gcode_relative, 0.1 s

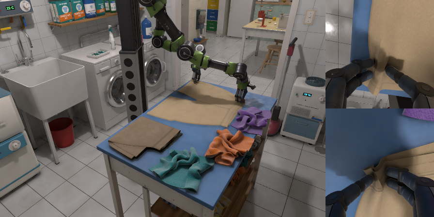R 660 -205 878, 0 0 -100, -59 -81 0, 21, tips 0 -20 145, 12 19 146, -12 19 146. L 350 77 877, 0 0 -100, -35 -94 0, 20, tips 0 19 145, 12 -19 146, -12 -18 146. Base. Camera 397 -1647 1638, -16 85 -51, 99 16 -3

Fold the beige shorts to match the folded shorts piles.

T1 G91 G1 X0.0 Y0.0 Z0.0 A0.0 B0.0 C0.0 S0.0
T1 M100 (thumb) 0.0 4.2 -2.0
T1 M100 (index) 0.0 -3.0 -1.6
T1 M100 (middle) 0.0 -3.3 -1.6
T2 G91 G1 X0.3 Y-0.1 Z-0.1 A0.0 B0.0 C0.0 S0.0
T2 M100 (thumb) 0.0 -1.4 -0.1
T2 M100 (index) 0.0 1.4 -0.2
T2 M100 (middle) 0.0 1.3 0.3
